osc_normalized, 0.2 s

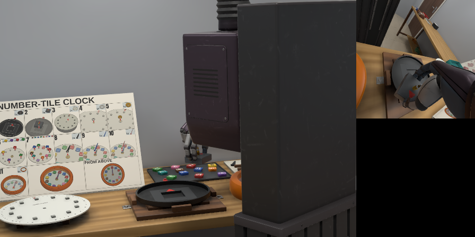R 426 -254 893, 0 0 -100, -25 97 0, 49, tips 13 8 104, 20 70 105, 5 70 105, -9 35 47, -18 35 43. Base. Camera -738 855 1276, 74 -66 -17, -67 -74 -4

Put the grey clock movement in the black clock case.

[-0.020, 0.253, -0.026, -0.001, -0.001, 0.405, 0.14, 0.000, 0.000, 0.000, 0.000, 0.000, 0.000, 0.000, 0.000, 0.000, 0.000, 0.000, 0.000, 0.000, 0.000, 0.000, 0.000, 0.000, 0.000]
